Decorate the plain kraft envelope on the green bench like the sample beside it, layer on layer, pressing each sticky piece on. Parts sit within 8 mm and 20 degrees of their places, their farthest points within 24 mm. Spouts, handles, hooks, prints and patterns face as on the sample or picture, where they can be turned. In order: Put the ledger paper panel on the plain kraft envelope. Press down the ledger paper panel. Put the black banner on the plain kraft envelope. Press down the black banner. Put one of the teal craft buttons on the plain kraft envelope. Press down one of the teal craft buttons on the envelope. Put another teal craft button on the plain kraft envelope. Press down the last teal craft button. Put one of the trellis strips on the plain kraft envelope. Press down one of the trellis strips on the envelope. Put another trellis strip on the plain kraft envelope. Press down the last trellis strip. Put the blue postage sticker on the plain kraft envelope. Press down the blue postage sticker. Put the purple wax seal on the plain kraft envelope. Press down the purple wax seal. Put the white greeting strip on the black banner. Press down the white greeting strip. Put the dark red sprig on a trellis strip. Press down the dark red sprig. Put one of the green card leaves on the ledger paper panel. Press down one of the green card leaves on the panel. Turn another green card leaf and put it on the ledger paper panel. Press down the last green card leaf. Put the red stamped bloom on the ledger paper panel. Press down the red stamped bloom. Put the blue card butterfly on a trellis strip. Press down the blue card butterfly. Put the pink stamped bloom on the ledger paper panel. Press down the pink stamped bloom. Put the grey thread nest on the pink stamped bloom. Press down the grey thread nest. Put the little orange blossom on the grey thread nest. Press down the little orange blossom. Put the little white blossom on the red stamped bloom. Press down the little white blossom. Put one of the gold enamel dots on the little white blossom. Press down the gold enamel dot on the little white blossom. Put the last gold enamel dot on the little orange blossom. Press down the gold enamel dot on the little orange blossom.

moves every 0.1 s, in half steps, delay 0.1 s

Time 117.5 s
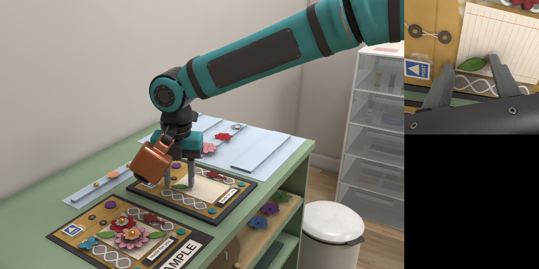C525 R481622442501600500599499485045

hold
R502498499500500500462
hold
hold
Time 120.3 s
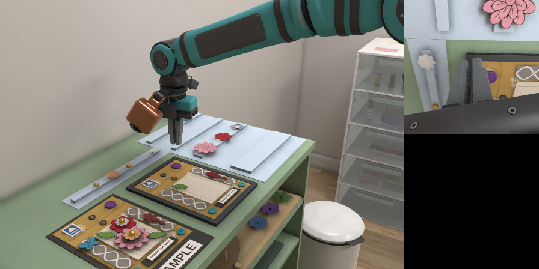C525 R477614487500600499594500465005

R489498640500516500500
R487500641503514500500
R488500638503514500500
R489504630503514500500
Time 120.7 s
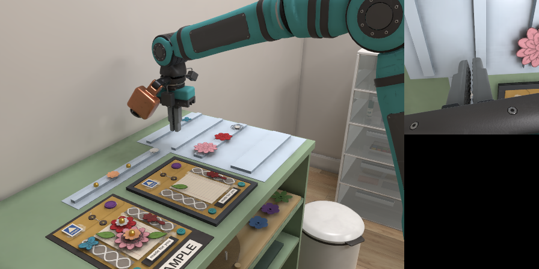C525 R475614506500600499591499458005

R490506617502516499500
R492508598502516499500
R493508578502516499500
R495506554501514502500
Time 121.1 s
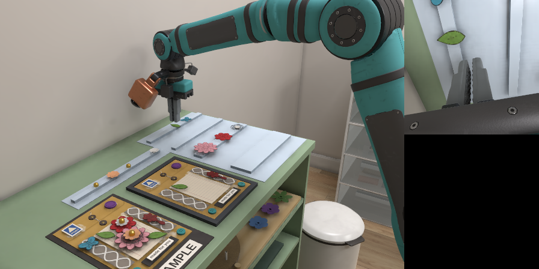C525 R473615525500600499587499451005

R498504534501512502500
R499502518501508502500
hold
hold
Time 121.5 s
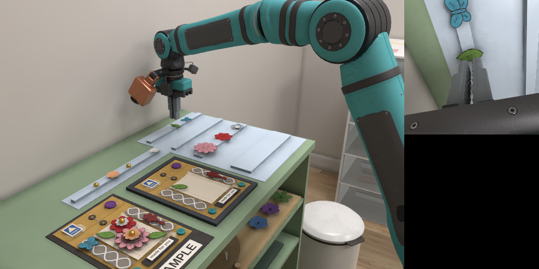C525 R473616533500600499583500445005

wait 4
R500496497
hold
hold
R500502497500500500540
R500508497500500500540
